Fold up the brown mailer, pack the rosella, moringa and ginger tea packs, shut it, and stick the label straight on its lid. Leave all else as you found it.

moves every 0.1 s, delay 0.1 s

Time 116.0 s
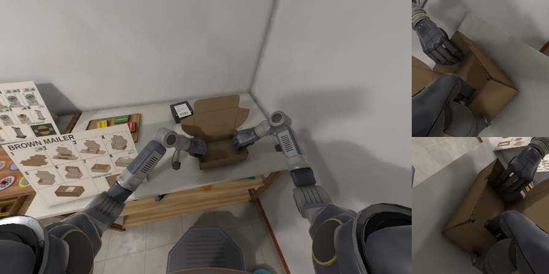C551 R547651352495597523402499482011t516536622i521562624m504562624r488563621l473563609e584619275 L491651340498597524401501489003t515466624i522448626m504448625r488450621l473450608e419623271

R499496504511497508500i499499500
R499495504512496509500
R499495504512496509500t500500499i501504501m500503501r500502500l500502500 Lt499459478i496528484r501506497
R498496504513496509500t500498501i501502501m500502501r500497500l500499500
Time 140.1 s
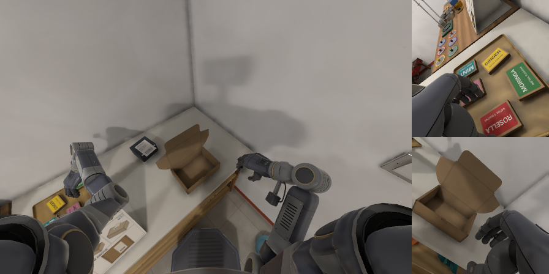C551 R540633307489599513435483574039t515520625i521573626m504574626r487574622l473576609e538635231 L347676313500600500567500574067t515495624i521412626m504412626r488411621l473409609e421621278

L501525499
L498515496
L495505492
L495502492
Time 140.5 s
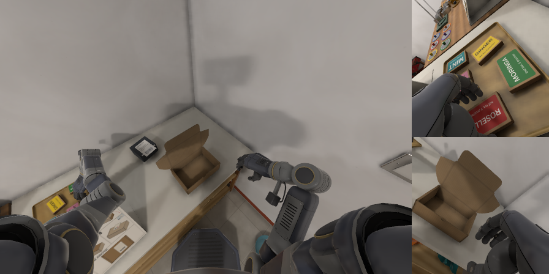C551 R540633307489599513435483574039t515520625i521573626m504574626r487574622l473576609e539635231 L347689313501600500567500574067t515495624i521412626m504412626r488411621l473409609e419619278

L498505495
L500504499
L501500500
hold
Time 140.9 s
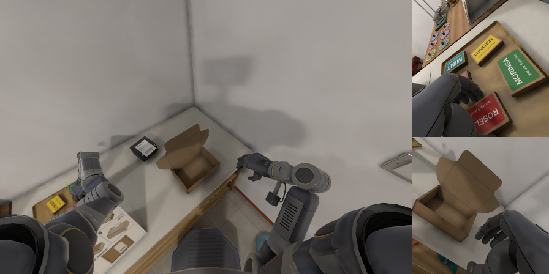C550 R540633307489599513435483574039t515520625i521573626m504574626r487574622l473576609e538635231 L345692311500600500567500574068t515495624i521412626m504412625r488411621l473409609e418619278

hold
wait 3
L502498499
hold
hold
